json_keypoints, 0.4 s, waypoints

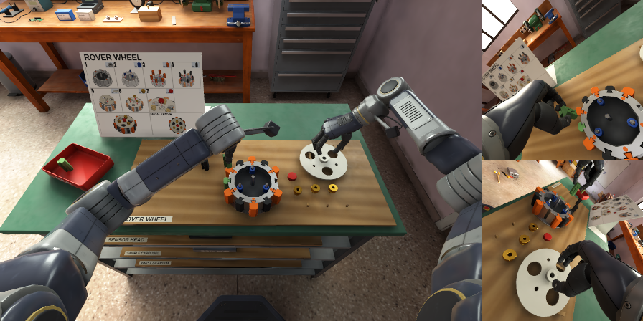R 584 -285 83, 0 1 -100, 0 100 1, 38, tips 15 20 125, 24 73 125, 6 73 125, -10 40 66, -21 39 59. L 499 37 162, 0 0 -100, -99 -15 0, 9, tips 15 -29 124, 16 -62 125, 6 -45 62, -10 -42 56, -22 -42 51. Base. Head 0 52. Camera 110 -1 637, 61 0 -79, 0 -100 0
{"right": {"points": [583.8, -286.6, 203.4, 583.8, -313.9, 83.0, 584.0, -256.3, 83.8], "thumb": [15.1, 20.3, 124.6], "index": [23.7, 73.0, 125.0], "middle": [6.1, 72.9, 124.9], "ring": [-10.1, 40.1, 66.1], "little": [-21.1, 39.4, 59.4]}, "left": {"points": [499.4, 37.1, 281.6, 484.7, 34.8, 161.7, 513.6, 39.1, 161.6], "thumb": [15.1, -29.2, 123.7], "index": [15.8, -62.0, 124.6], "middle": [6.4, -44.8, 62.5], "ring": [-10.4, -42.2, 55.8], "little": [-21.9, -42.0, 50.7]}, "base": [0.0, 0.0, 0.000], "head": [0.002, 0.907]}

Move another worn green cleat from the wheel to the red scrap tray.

{"right": {"points": [583.8, -286.5, 203.1, 583.7, -313.9, 82.8, 583.9, -256.3, 83.5], "thumb": [14.8, 20.0, 124.7], "index": [23.8, 73.0, 125.0], "middle": [6.1, 73.0, 124.9], "ring": [-10.2, 40.7, 65.3], "little": [-21.4, 39.4, 58.8]}, "left": {"points": [522.2, 180.1, 279.5, 512.3, 177.6, 159.5, 531.6, 183.0, 159.5], "thumb": [17.0, -47.2, 118.1], "index": [18.4, -45.2, 118.2], "middle": [6.4, -44.9, 62.4], "ring": [-10.7, -42.4, 55.6], "little": [-21.4, -42.0, 50.5]}, "head": [0.003, 0.907]}
